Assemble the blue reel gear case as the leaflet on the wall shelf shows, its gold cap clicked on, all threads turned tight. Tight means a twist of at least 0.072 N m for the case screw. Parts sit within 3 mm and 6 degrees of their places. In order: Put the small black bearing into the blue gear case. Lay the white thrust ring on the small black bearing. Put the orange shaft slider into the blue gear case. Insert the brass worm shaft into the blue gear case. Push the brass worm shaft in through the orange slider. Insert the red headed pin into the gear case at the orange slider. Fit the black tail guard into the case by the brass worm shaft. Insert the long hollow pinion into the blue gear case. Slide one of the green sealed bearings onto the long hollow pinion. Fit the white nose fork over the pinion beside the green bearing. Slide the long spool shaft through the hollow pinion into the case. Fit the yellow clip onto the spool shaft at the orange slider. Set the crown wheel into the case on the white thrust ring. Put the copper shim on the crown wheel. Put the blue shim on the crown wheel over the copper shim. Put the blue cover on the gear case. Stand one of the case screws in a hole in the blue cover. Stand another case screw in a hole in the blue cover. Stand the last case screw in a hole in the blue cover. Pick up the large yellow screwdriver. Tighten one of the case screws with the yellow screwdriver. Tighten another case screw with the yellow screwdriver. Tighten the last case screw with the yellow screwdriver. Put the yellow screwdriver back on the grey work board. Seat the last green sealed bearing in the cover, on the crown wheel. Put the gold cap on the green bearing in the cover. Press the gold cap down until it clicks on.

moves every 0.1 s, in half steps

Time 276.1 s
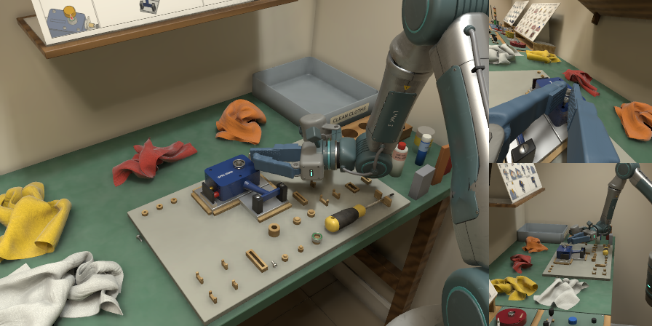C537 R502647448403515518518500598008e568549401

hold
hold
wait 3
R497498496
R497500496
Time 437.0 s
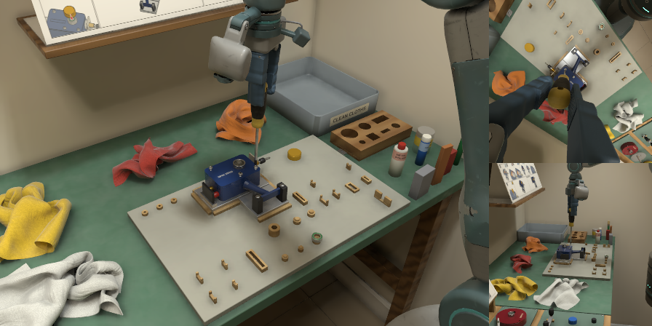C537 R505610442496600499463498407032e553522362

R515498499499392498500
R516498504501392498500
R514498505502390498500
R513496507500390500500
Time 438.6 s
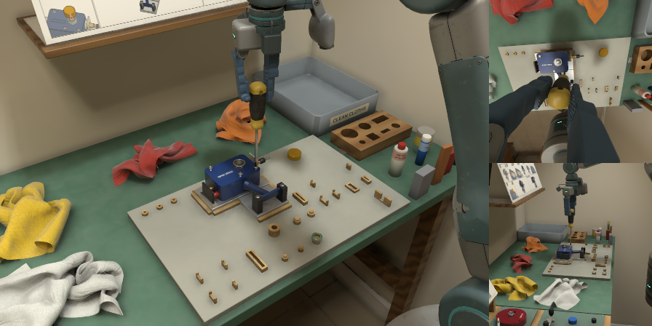C537 R509612448502600498597499523032e551525368

hold
hold
hold
R502502492500528500500
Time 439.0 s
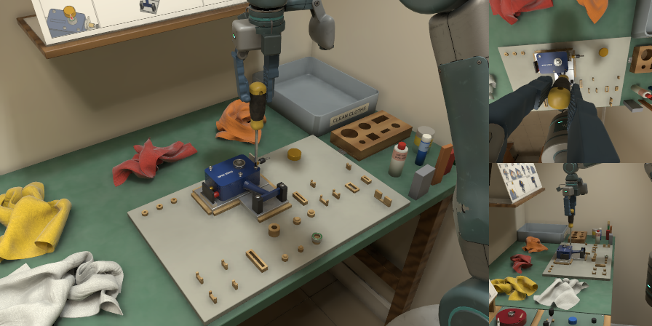C537 R509612448502600498598499522032e551525368

R503502486500556500500
R503502482500584500500
R501502482498600500500
R498502482498610500500
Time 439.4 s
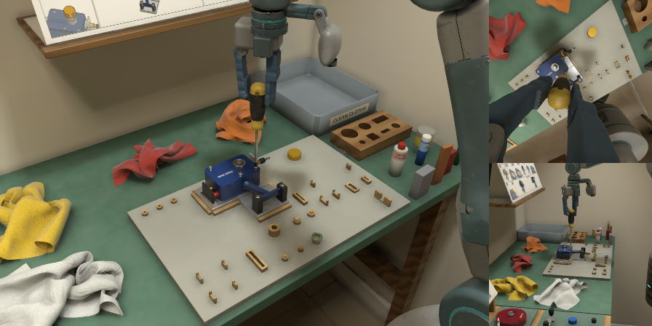C537 R509612446501600497592498460032e552524366

R494502483498610501500
R492502482498610501500
R490502485498612501500
R487502487499612502500
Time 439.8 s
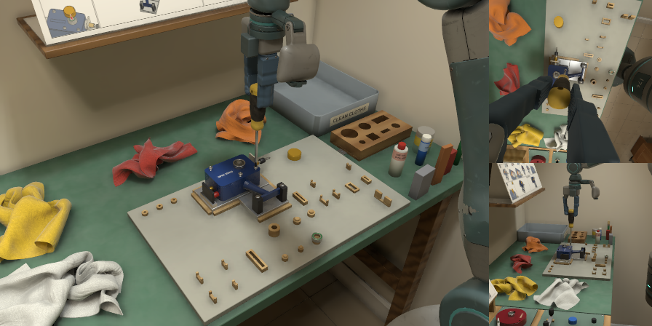C537 R507612443499600498535498406032e553523364

R487502491499612502500
R485502494499610502500
R484502497500610502500
R486502500500612502500
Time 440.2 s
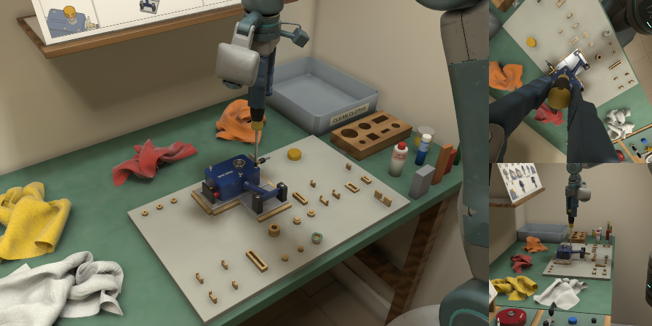C537 R504612442498600499458499409032e552523363

R486502503501612502500
R487502506501610502500
R490502507500608503500
R492502507500594503500
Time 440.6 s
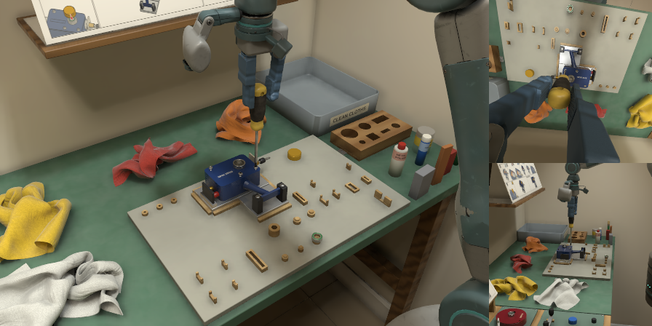C537 R501612443498600502406499466032e551523364

R496502505501574503500
R498502501499542502500
hold
hold
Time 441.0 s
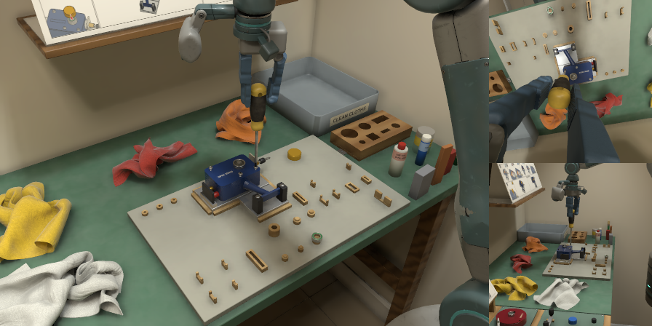C537 R501612444498600502400499490032e550523364

hold
R500494496500496500500
R502488496500486500500
R505486492500466500500
R507490491500444500500
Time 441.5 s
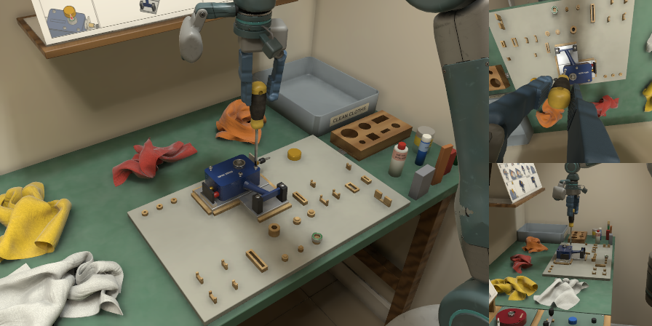C537 R501611444498600502402498478032e551523363

R510496490500418500500
R512498489500400500500
R515496490500394500500
R516496493500392500500
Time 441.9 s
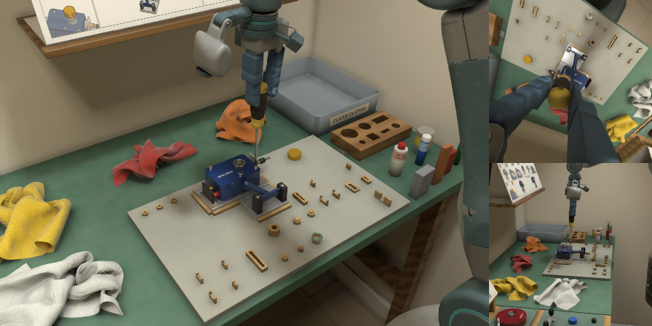C537 R503611442497600500437498422032e552522362

R516498497500392500500
R515498499500392500500
R515498502501392498500
R516496504502390498500
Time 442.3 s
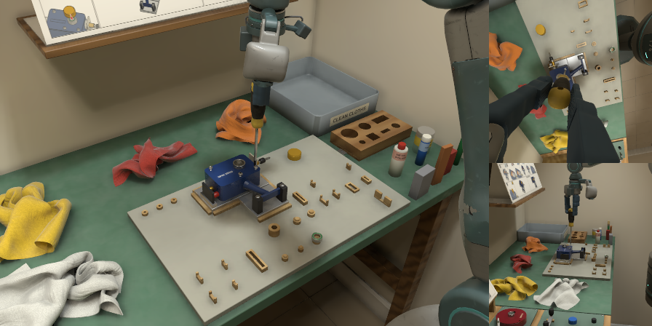C537 R507611442497600498511498401032e553522363

R513496507502390498500
R512496510500392500500
R508498511500392500500
R504498514500390500500
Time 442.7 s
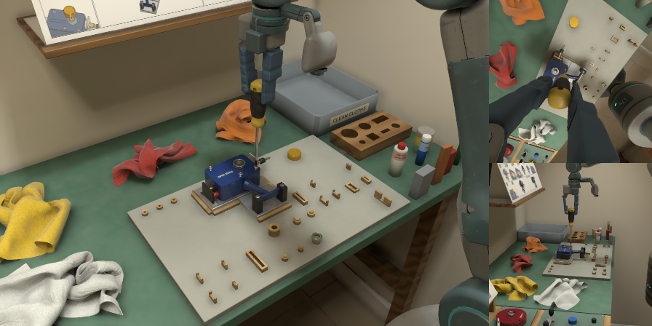C537 R509610445500600496579498438032e553523365

R501498514503390500500
R500496513503394501500
R498496509502410499500
R496498506502430500500
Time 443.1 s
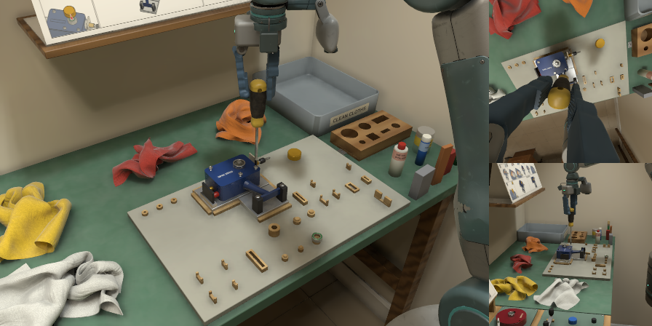C537 R509610448502600497600498508032e552525368

R496500502502460500500
hold
R501504496500502500500
R501508496500506500500
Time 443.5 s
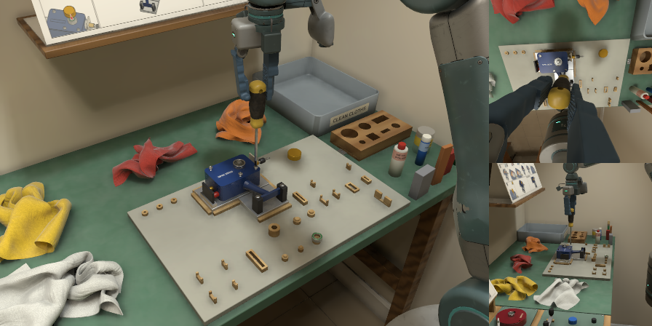C537 R508611448502600498597498525032e551525368

R500506498
R500502498
hold
hold
R502502492500528500500
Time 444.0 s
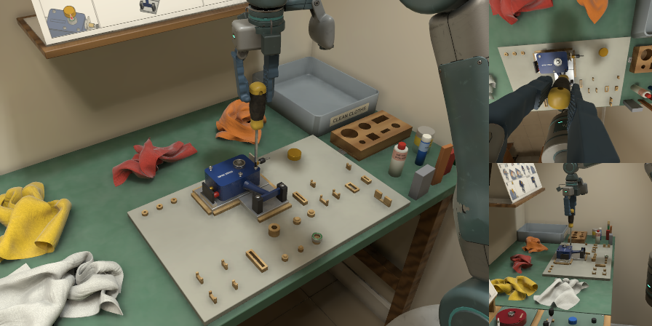C537 R509612448502600498597498523032e551525368

R503504488500556502500
R503502484500584502500
R501502482498600502500
R498502480498608500500
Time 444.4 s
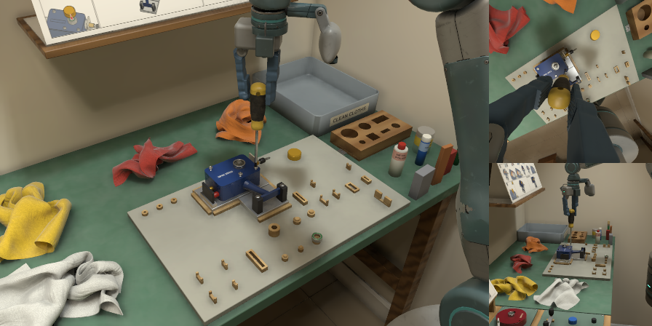C537 R509612446501600497598499479032e552524366

R494502481498610501500
R492502482498612501500
R490502485498612501500
R489502489499610502500
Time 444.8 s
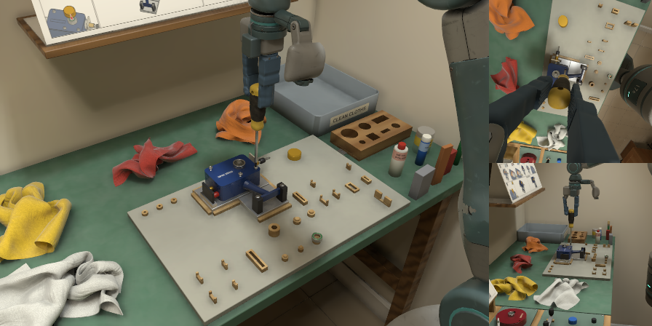C537 R508612443499600498544498410032e553523364

R487502491499610502500
R485502494499612502500
R484502497500612502500
R486502500500610502500
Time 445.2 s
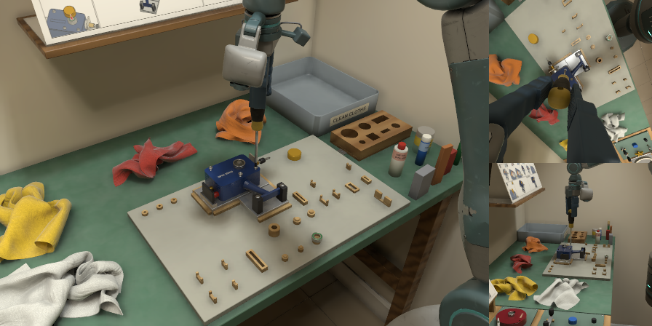C537 R504612442498600499466499406032e552522363

R486502503501610502500
R487502506501612502500
R490502507500608503500
R494502508500592503500
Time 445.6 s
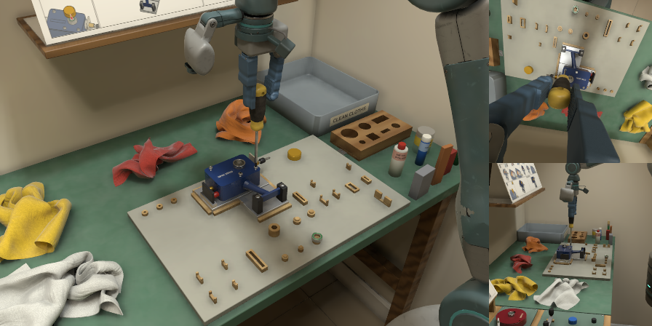C537 R502612443498600501409499458032e551523364

R496502505501572503500
R498502501500542500500
R500502500500516500500
hold
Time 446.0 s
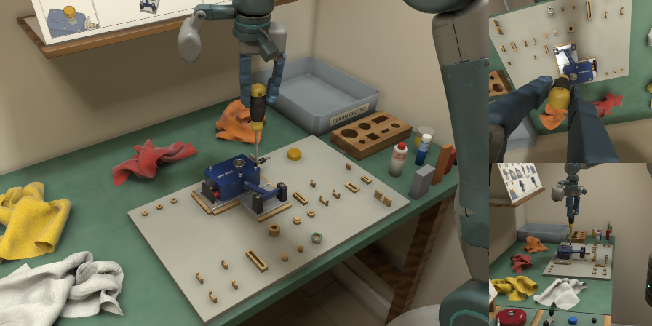C537 R501612444499600502400499490032e550524364

hold
R500494496500496500500
R503486494500486500500
R505486492500464500500
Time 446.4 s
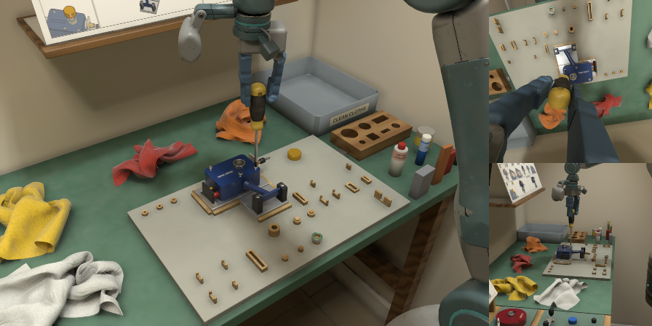C537 R501611444498600502401499486032e550523364

R507492491500442500500
R508498490500420500500
R512496489500402500500
R515496490500394500500
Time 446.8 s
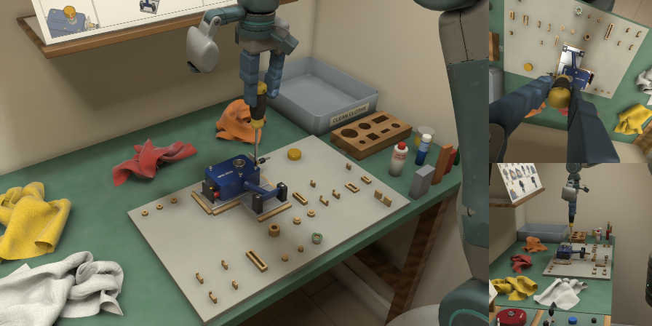C537 R502611443497600501417498444032e552522363

R516496493500392500500
R516498495500392500500
R515498499500392500500
R516498504501390498500
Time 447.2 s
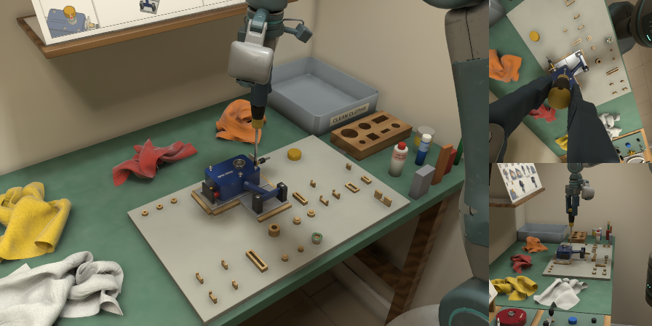C537 R506611442497600498491498400032e553522363

R517498506502390498500
R513496507500392500500
R511496510500392500500
R508496511503390499500
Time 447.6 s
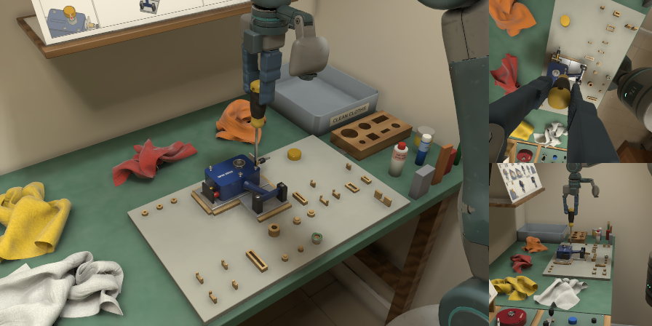C537 R509611444499600496565498424032e553523365

R505498512503390500500
R501498512502392499500
R498498514502394499500
R497496511502408499500
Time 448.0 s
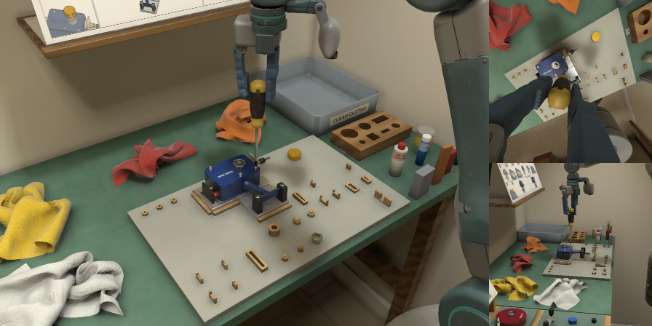C537 R509611447502600497600498493032e552525367

R496496506500430502500
R498498502500460502500
R500500500
R501506496502502500500
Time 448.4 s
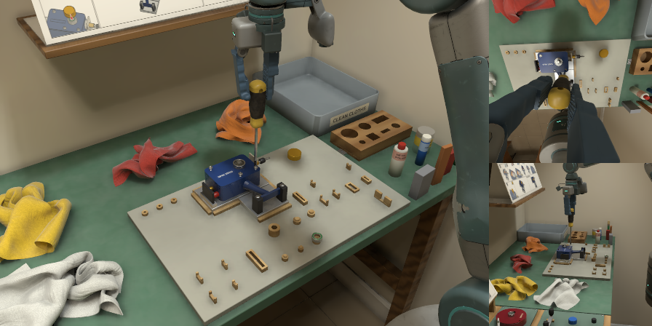C537 R508611449502600497597499526032e551525368

R502508494500510500500
R502506492500532500500
R503504488500556500500
R503502484500582500500
